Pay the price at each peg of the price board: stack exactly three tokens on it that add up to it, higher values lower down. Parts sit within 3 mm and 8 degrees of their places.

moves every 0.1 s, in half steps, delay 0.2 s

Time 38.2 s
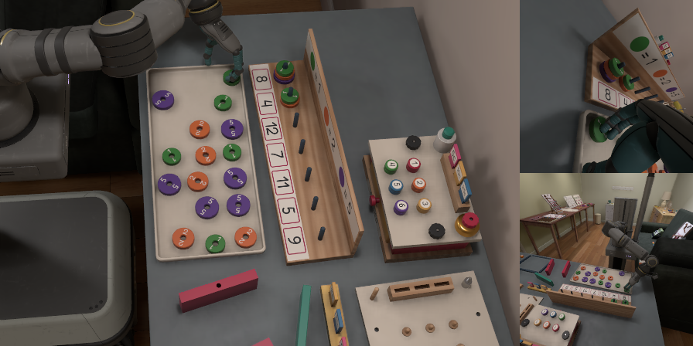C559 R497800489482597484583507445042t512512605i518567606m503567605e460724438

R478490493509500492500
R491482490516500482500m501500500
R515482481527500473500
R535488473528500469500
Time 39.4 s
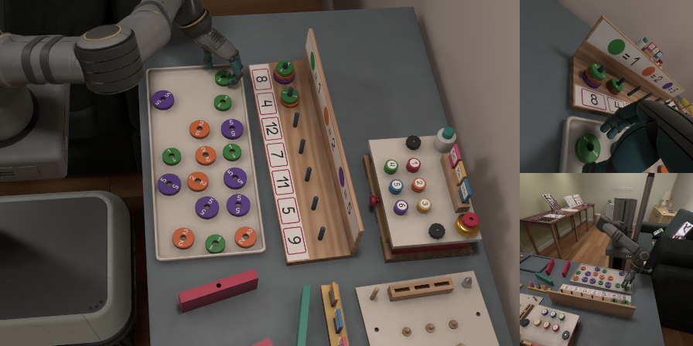C559 R499798485500600500584500445043t512512604i518567606m504567605e457720427

R504524499t501503500i500497500m499497500
R501522499t501509500i500491500m499492500
R500516500t500506500i500493500m500494500
R500510500t500505499i500497499m500499500
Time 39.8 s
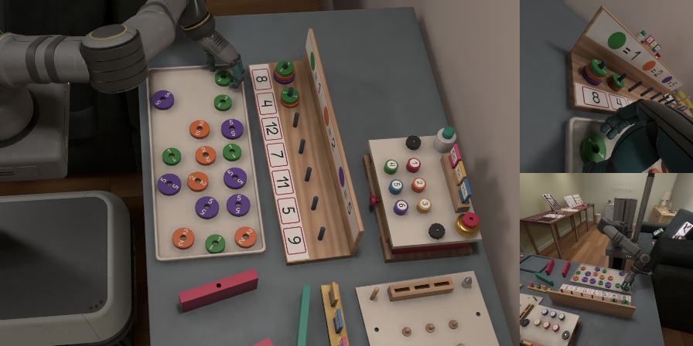C559 R500801485499600500580500440037t513515605i518564606m503564605e458722429

Rt500508498i500495498m500499499
Rt501511498i500494498
R500496500t501509498
R501474499t501509499i500492499m500498500
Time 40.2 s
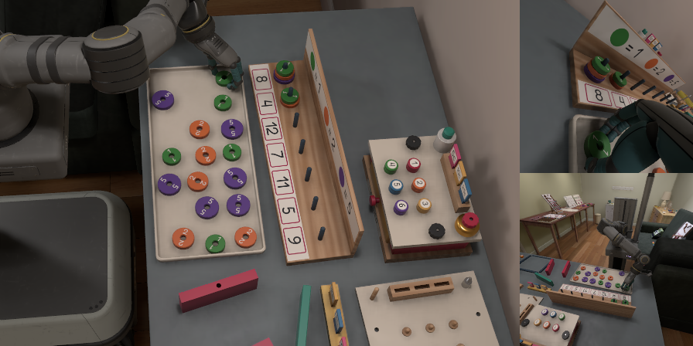C559 R500802485500600500580500440030t512519604i518562605m503561605e458723430

R507448496
R526430490500502500500m500497500
R550428481500504500500t501510498
R579438468500506500500
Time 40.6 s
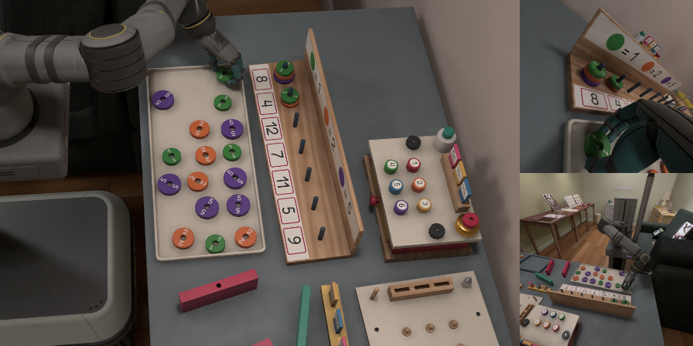C559 R502795484500600500580500440030t512519604i518561605m503560605e457720428

R604450456500506500500
R620468447500506500500
R625482444501506499500
R613494448500506497500
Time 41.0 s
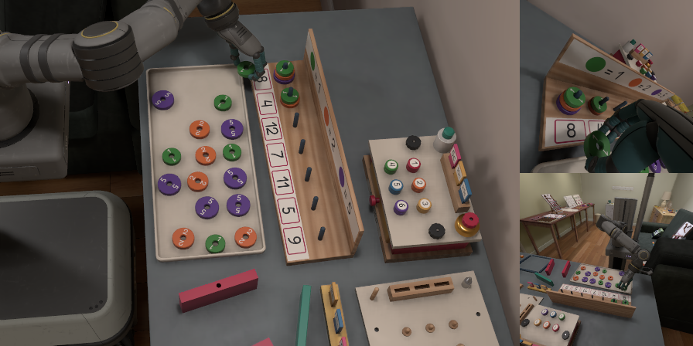C559 R515788479499600500578501438029t512519604i518561605m503560605e456719427

R594500457500506497500
R561504471
hold
hold
